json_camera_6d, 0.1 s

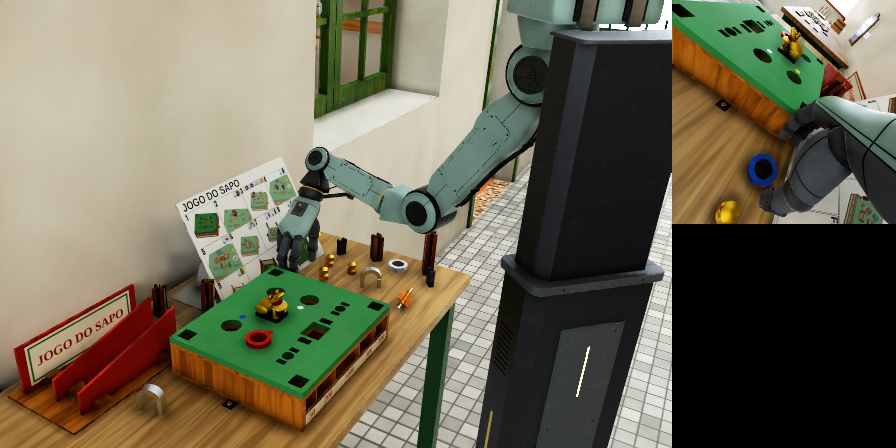R -89 100 1649, -4 91 42, -50 35 -79, 78, tips 20 7 149, 31 104 150, 8 105 150, -13 49 80. Base. Camera 857, 4 -91 -42
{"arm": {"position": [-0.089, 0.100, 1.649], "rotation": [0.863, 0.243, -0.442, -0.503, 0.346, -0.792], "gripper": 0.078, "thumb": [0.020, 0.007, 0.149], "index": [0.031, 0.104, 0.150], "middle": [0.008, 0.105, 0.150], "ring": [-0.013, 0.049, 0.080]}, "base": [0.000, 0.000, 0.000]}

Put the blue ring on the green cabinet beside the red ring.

{"arm": {"position": [-0.086, 0.123, 1.656], "rotation": [0.867, 0.240, -0.436, -0.496, 0.348, -0.795], "gripper": 0.060, "thumb": [0.020, 0.018, 0.149], "index": [0.031, 0.093, 0.150], "middle": [0.008, 0.094, 0.150], "ring": [-0.013, 0.049, 0.080]}, "base": [0.000, 0.000, -0.001]}
